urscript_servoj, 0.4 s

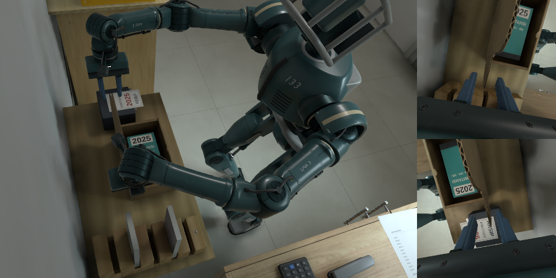R joints 88 18 -62 54 -96 102 -54, 600 -120 200, 0 25 -97, 100 0 0, 36. L joints 96 27 -80 54 -80 96 -61, 603 185 203, 0 -26 -97, -100 0 0, 36. Torso joints 347. Base. Camera 667 561 1036, -30 -46 -84, -93 32 16
servoj([1.5386, 0.3122, -1.0886, 0.9432, -1.6706, 1.7864, -0.9441]) # right
rq_move(171) # right
servoj([1.6754, 0.4727, -1.3972, 0.9399, -1.3948, 1.6811, -1.0629]) # left
rq_move(173) # left
set_torso([0.347])
set_base([0.000, 0.000, 0.0000])

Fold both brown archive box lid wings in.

servoj([1.5091, 0.3132, -1.0969, 0.9616, -1.6781, 1.7586, -0.9372]) # right
servoj([1.6466, 0.4745, -1.4019, 0.9581, -1.4040, 1.6493, -1.0561]) # left
